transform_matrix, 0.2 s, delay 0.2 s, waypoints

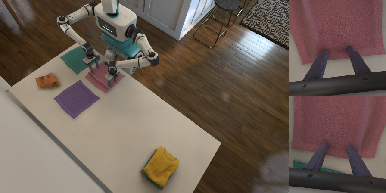R 391 49 819, 0 11 -99, 100 0 0, 56. L 392 259 819, 0 -11 -99, -100 0 -1, 56. Base. Camera 944 901 2128, -42 -23 -88, -61 79 9
right matrix: -0.001 1.000 0.003 0.391 0.994 0.001 0.105 0.049 0.105 0.004 -0.994 0.819; gripper: 0.056
left matrix: -0.005 -1.000 0.005 0.392 -0.994 0.004 -0.108 0.259 0.108 -0.005 -0.994 0.819; gripper: 0.056
base: 0.000 0.000 0.000

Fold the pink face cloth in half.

right matrix: 0.000 1.000 -0.005 0.391 0.995 0.001 0.096 0.049 0.096 -0.005 -0.995 0.816
left matrix: -0.003 -1.000 -0.007 0.392 -0.994 0.004 -0.108 0.259 0.108 0.006 -0.994 0.814
base: 0.000 0.000 0.001
